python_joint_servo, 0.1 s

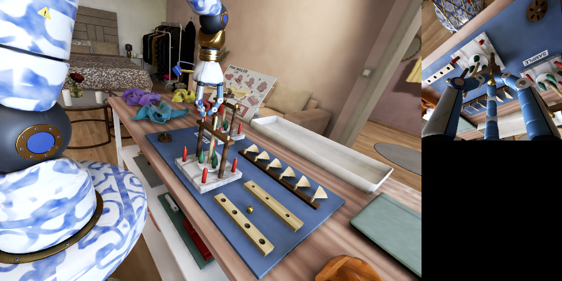R joints -28 15 -7 104 0 60 -9, 458 153 204, 2 -3 -100, 86 51 0, 11, tips 0 -13 146, 11 7 146, -12 7 146. Torso joints 526. Base. Camera 129 -324 408, 54 70 -47, 82 -55 14
arm.servo_j([-0.492, 0.268, -0.127, 1.814, 0.002, 1.051, -0.164])
arm.gripper.move(0.011)
arm.move_thumb(0.000, -0.013, 0.146)
arm.move_index(0.011, 0.007, 0.146)
arm.move_middle(-0.012, 0.007, 0.146)
torso.move(0.526)
base.move(0.000, 0.000, 0.000)

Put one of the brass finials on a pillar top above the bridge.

arm.servo_j([-0.496, 0.275, -0.125, 1.829, -0.003, 1.028, -0.155])
arm.gripper.move(0.000)
arm.move_thumb(0.000, -0.001, 0.140)
arm.move_index(-0.004, -0.003, 0.137)
arm.move_middle(0.003, -0.002, 0.137)
